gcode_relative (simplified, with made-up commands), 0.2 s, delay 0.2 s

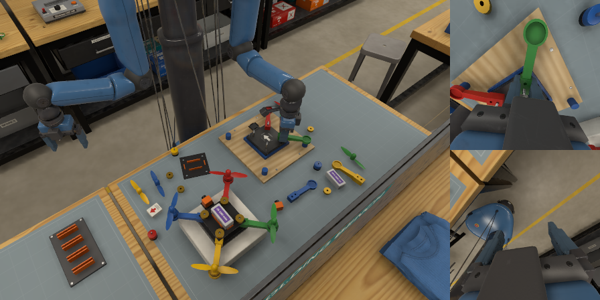R 191 -480 910, 0 0 -100, -17 -98 0, 94. L 336 276 856, 0 0 -100, 91 -42 0, 21. Base. Camera 989 -162 1720, -59 19 -78, 30 95 0

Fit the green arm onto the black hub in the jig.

T2 G91 G1 X0.0 Y0.0 Z-1.4 A0.0 B0.0 C0.0 S44.3
